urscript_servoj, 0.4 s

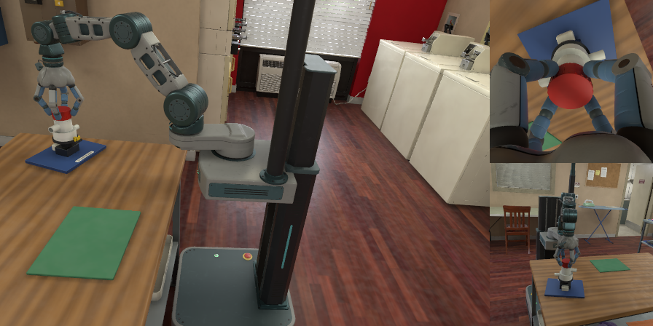R joints -9 27 34 72 -3 74 159, 664 -105 177, -1 2 -100, -99 -11 0, 55, tips 0 -36 157, 35 0 157, 0 37 157, -39 0 157. Torso joints 575. Base. Camera 149 1061 671, -11 -87 -49, -99 7 11
servoj([-0.1583, 0.4664, 0.5987, 1.2533, -0.0578, 1.2997, 2.7833])
rq_move(168)
set_thumb([0.000, -0.036, 0.157])
set_index([0.035, 0.000, 0.157])
set_middle([0.000, 0.037, 0.157])
set_ring([-0.039, 0.000, 0.157])
set_torso([0.575])
set_base([0.000, 0.000, 0.0000])

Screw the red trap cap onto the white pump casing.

servoj([-0.1187, 0.4127, 0.5907, 1.2736, -0.0419, 1.2839, 2.3995])
rq_move(155)
set_thumb([0.000, -0.041, 0.157])
set_index([0.040, 0.000, 0.157])
set_middle([0.000, 0.040, 0.157])
set_ring([-0.042, 0.000, 0.157])
set_base([0.000, 0.000, -0.0004])
